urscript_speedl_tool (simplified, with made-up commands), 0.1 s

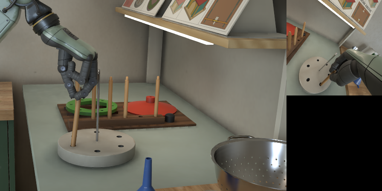R -147 265 1023, 0 100 0, 100 0 -8, 0, tips 20 47 148, 31 68 151, 8 61 149, -13 51 69. Base. Camera 436, 1 25 97, 100 -5 0

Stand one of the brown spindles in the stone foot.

speedl(in_tool([-0.006, -0.003, 0.041, 0.00, 0.00, 0.00]), a=5)
rq_move(255)
set_thumb([0.000, 0.000, 0.000])
set_index([0.000, 0.000, 0.000])
set_middle([0.000, 0.000, 0.000])
set_ring([0.000, 0.000, 0.000])
set_base([0.000, 0.000, 0.00])
